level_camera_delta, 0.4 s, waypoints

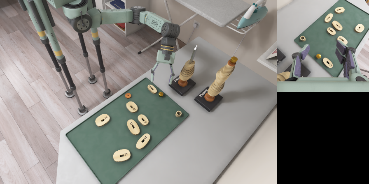R 145 767 594, -12 77 -63, -99 -4 13, 80. Base. Camera 937, 3 83 56, 100 -4 0

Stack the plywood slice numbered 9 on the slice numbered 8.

R446542404500558500500 B500500500
